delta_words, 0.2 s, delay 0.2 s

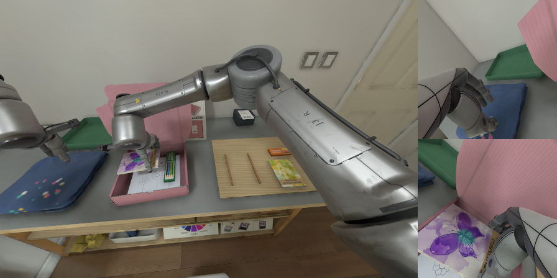R -241 425 396, 0 100 0, -18 0 98, 103, tips 8 -13 132, 25 106 136, 7 106 135, -11 107 131. L -481 334 327, -13 98 11, 75 18 -64, 29, tips 15 -28 134, 25 -73 135, 6 -74 136, -11 -74 131. Base. Head -5 39. Camera 537, 0 63 77, 100 0 0

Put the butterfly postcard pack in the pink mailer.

R down 17 away 3 tipaway 0 close 15t499518504i499491501m500493501r500499500 L right 0 open 1t500500500i500500500m500500500r500499500 B500500500
